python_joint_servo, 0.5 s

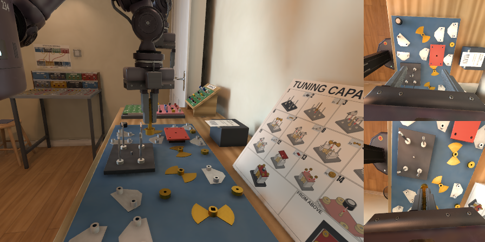R joints 121 25 -115 108 -71 23 72, 445 -85 1011, 1 0 -100, 99 15 0, 7. L joints 140 22 -131 95 -68 44 -125, 506 145 1115, -1 0 -100, 99 -16 -1, 84. Torso joints 731. Base. Camera 380 -562 1148, 29 91 -29, 96 -29 4
right.servo_j([2.119, 0.440, -2.015, 1.893, -1.232, 0.396, 1.263])
right.gripper.move(0.007)
left.servo_j([2.446, 0.381, -2.293, 1.650, -1.192, 0.776, -2.185])
left.gripper.move(0.084)
torso.move(0.731)
base.move(0.000, 0.000, 0.000)

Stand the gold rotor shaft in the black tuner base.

right.servo_j([2.090, 0.222, -1.978, 1.903, -1.135, 0.386, 1.010])
right.gripper.move(0.000)
left.servo_j([2.100, 0.354, -2.314, 1.222, -1.224, 0.651, -1.521])
